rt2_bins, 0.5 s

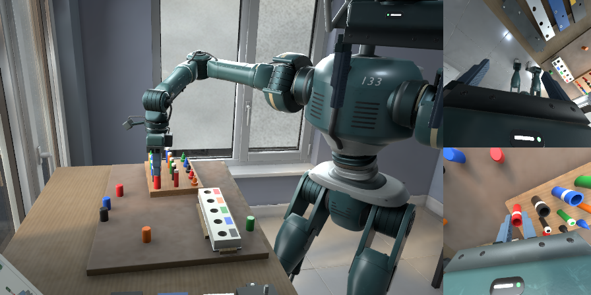R 406 -408 99, 1 -1 -100, -65 -76 0, 20. L 508 226 423, 0 0 -100, 0 -100 0, 110. Base. Camera 950 371 509, -68 -65 -34, -70 71 4

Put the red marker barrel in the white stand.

0 127 130 161 128 128 128 223 128 128 128 128 128 128 0 128 128 128
